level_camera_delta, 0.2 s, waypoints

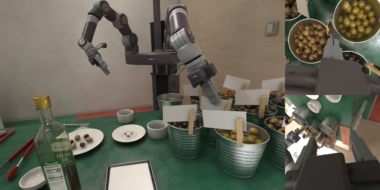R -222 106 920, 60 68 -42, -7 57 82, 72. L 233 183 501, 46 88 -15, -57 16 -81, 0. Camera 376, -2 29 96, 100 7 0

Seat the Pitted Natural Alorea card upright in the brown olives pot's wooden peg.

R500500500 L500501501500499500499
